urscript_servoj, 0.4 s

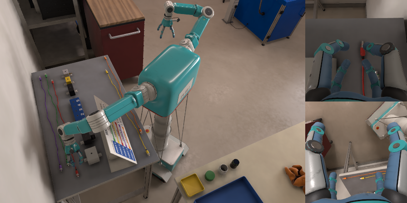R joints 69 108 -42 129 121 -98 -45, 283 -392 318, 0 0 -100, 0 100 0, 126, tips 0 -73 123, 72 0 123, 0 72 123, -72 0 123. L joints 60 105 -103 91 -96 81 104, 159 733 88, -57 35 -75, -8 88 47, 38, tips 0 26 123, 25 0 123, 0 -26 123, -25 0 123. Torso joints 489. Base. Camera -469 993 1419, 32 -54 -78, -82 -57 6
servoj([1.2115, 1.8892, -0.7349, 2.2499, 2.1074, -1.7167, -0.7918]) # right
rq_move(0) # right
set_thumb([0.000, -0.073, 0.123]) # right
set_index([0.072, 0.000, 0.123]) # right
set_middle([0.000, 0.072, 0.123]) # right
set_ring([-0.072, 0.000, 0.123]) # right
servoj([1.0492, 1.8406, -1.8000, 1.5818, -1.6812, 1.4208, 1.8069]) # left
rq_move(179) # left
set_thumb([0.000, 0.026, 0.123]) # left
set_index([0.025, 0.000, 0.123]) # left
set_middle([0.000, -0.026, 0.123]) # left
set_ring([-0.025, 0.000, 0.123]) # left
set_torso([0.489])
set_base([0.000, 0.000, 0.0000])

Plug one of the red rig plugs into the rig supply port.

servoj([1.2120, 1.8875, -0.7344, 2.2498, 2.1073, -1.7178, -0.7901]) # right
servoj([1.0334, 1.8254, -1.8071, 1.5558, -1.6766, 1.3967, 1.7977]) # left
set_index([0.026, 0.000, 0.123]) # left
set_ring([-0.026, 0.000, 0.123]) # left
set_base([0.000, 0.000, 0.0005])
